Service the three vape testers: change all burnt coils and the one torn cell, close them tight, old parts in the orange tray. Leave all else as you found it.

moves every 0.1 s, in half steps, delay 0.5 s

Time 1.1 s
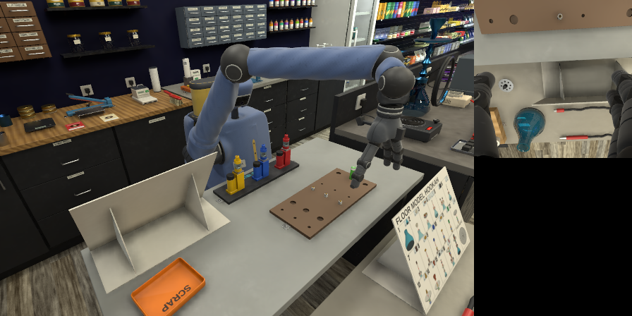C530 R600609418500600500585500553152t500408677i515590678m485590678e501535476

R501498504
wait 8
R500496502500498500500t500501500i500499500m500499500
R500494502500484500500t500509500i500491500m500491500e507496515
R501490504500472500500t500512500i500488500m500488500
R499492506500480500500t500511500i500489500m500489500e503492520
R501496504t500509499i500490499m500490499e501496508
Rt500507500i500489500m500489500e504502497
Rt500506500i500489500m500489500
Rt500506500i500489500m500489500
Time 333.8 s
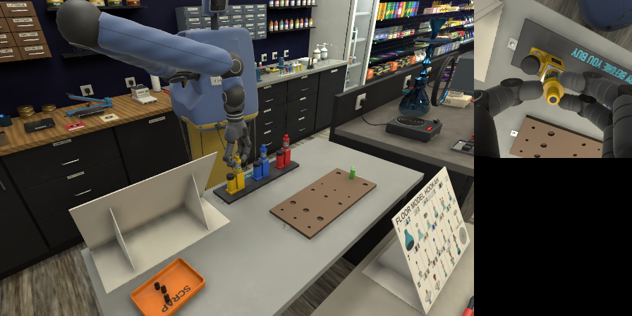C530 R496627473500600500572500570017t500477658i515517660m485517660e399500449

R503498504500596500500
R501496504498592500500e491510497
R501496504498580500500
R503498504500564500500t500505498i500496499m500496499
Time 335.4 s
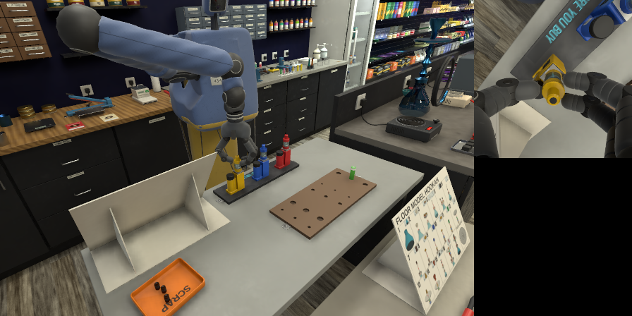C530 R496627473500600500600500498027t500472659i515522660m485522660e399503448

R501498504500404500500e498494502
R501498504500404500500
R502496502500402500500e498492502
R502498502500402500500
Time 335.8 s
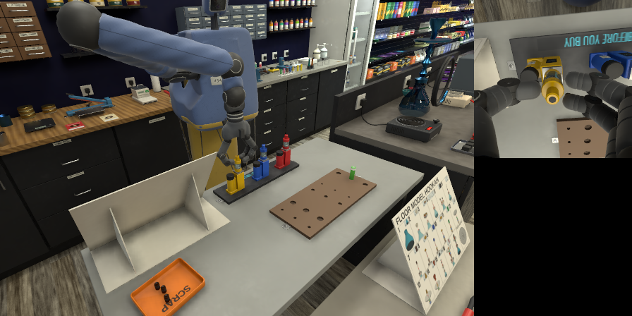C530 R496627473500600500576500565027t500474659i515524660m485524660e399501449

R501496504500402500500e499494504
R501498504500404500500
R500498502500404500500e501494504
R500498502500402500500
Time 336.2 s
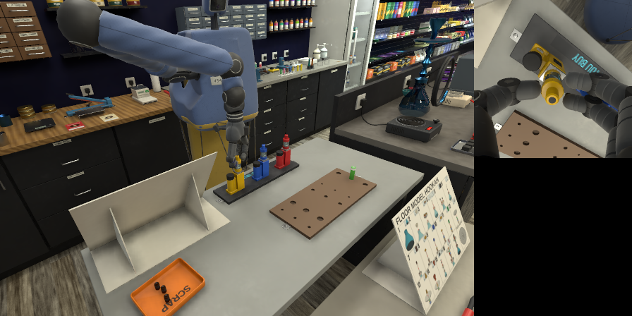C530 R496627473500600500505500600027t500474659i515524660m485524660e400499450

R501496504500402500500e498494502
R501496504500404500500
R501498504500404500500e499494504
R500498502500402500500
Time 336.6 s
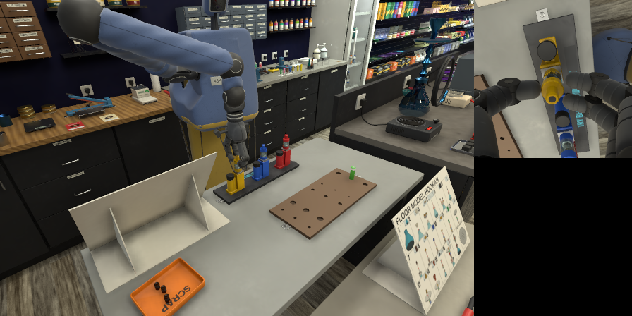C530 R496627473500600500444500583027t500474659i515524660m485524660e400497450

R502496502500404500500e498494502
R503496504502404500500
R501498504502402500500e499492504
R500500502500404500500
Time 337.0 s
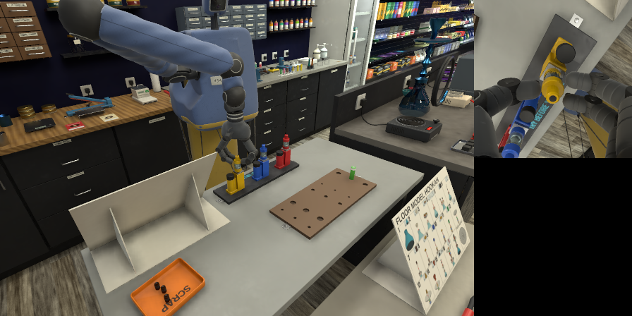C530 R496627473500600500401500516027t500474659i515524660m485524660e401495451

R500496502500404500500
R501496504500402500500e498494502
R501498504500402500500
R501498504500412500500e499494504
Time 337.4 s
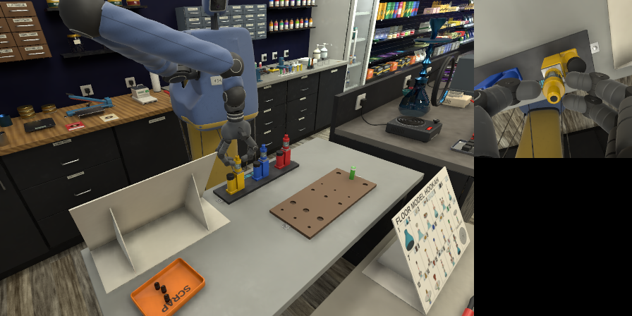C530 R496627473500600500411500454027t500474659i515524660m485524660e402493452

R500498502500424500500t500501500i500499500m500499500
R500496502500446500500t500506500i500495500m500495500
R500496502500470500500
R503498504500488500500i500495500m500495500
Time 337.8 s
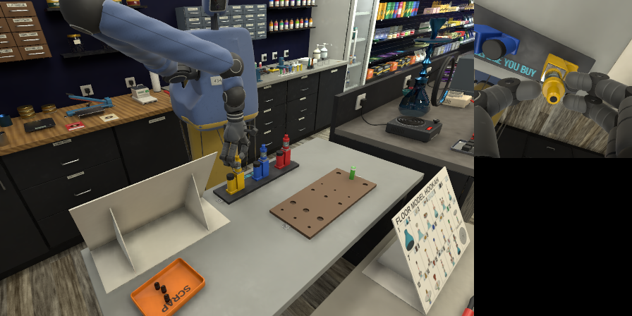C530 R496627473500600500473500404027t500474659i515524660m485524660e403490453

R502498502500496500500t500498500i500495500m500495500
Ri500495500m500501500
R500498502t500501498i500499499m500499499
Rt500506497i500499498m500498498
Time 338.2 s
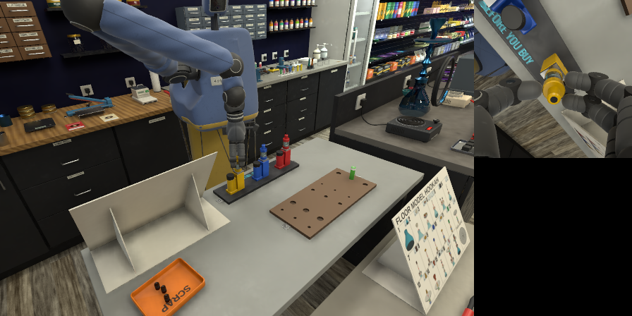C530 R496627473500600500506500400021t500477659i515521660m485520660e403490453

R501498504500514500500t500507497i500499498m500496498e498500500
R501496504500538500500t500505498m500497499
R500496502500562500500i500498499
R500498502500582500500t500504498i500497499m500497499e491512495
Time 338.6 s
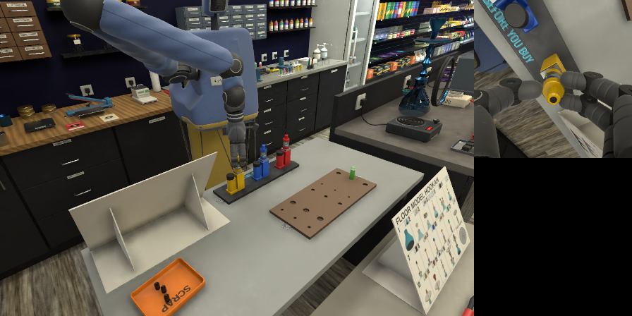C530 R496627473500600500508500400020t500476659i515517660m485519660e403490453

R500496502498592500500t500505497i500496498m500496498
R500496502498596500500t500506497m500495498
R500498502500598500500i500496498m500496498e491516495
R500496502500596500500t500507497i500495498m500495498
